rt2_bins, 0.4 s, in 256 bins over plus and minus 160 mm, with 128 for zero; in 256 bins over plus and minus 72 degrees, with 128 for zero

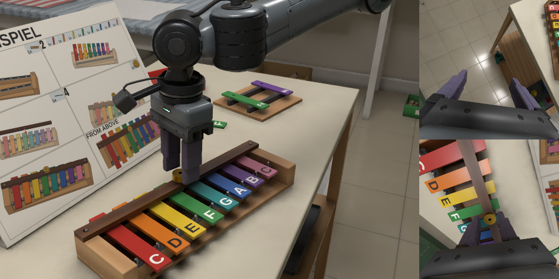R 599 -332 78, 1 0 -100, -8 -100 0, 39. L 456 93 164, 40 -15 -91, -26 -97 5, 94. Base. Camera 1030 160 474, -63 -62 -47, -71 70 2

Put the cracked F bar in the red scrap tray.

0 128 128 138 128 128 128 148 128 128 128 128 128 128 0 128 128 128
